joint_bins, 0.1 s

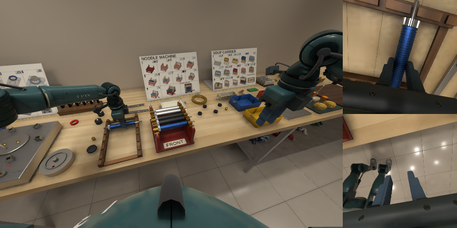R joints 90 69 -70 117 -80 108 34, 377 -309 224, -1 1 -100, 26 -96 -1, 32. L joints 93 39 -113 76 -82 70 -39, 545 262 28, 0 0 -100, 96 27 0, 25. Torso joints 436. Base. Head 0 42. Camera 113 0 490, 74 0 -67, 0 -100 0

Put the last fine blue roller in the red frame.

128 128 128 128 128 128 128 73 129 128 128 129 128 129 128 1 128 128 128 128 128 128
